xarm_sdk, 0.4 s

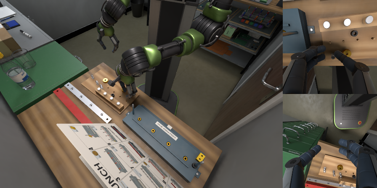R 147 -294 103, 0 0 -100, -5 100 0, 42, tips 0 -30 146, 12 29 147, -12 29 146. L 388 -84 74, 6 2 -100, -52 -85 -5, 20, tips 0 19 146, 12 -18 147, -12 -18 146. Base. Camera 733 97 604, -55 -17 -82, -33 95 2
right.set_servo_cartesian([147.2, -294.2, 102.9, -179.7, 0.0, -177.1])
right.set_gripper_position(284)
right.move_thumb(0.0, -30.2, 145.8)
right.move_index(11.5, 29.2, 146.8)
right.move_middle(-11.5, 29.1, 146.2)
left.set_servo_cartesian([387.6, -84.0, 73.5, -177.1, -2.4, -31.3])
left.set_gripper_position(135)
left.move_thumb(0.0, 19.1, 145.5)
left.move_index(11.5, -18.1, 146.6)
left.move_middle(-11.5, -17.9, 146.2)
base.move(0.0, 0.0, 0.0)

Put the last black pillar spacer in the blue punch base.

right.set_servo_cartesian([147.1, -294.6, 102.8, -179.7, 0.0, -177.1])
right.move_thumb(0.0, -30.1, 145.9)
right.move_index(11.5, 28.9, 146.8)
right.move_middle(-11.5, 29.3, 146.2)
left.set_servo_cartesian([388.6, -165.1, 57.7, -179.9, -0.2, -6.1])
left.move_thumb(0.0, 19.0, 145.5)
left.move_index(11.5, -18.0, 146.6)
left.move_middle(-11.5, -18.0, 146.2)
base.move(0.0, 0.2, 0.0)
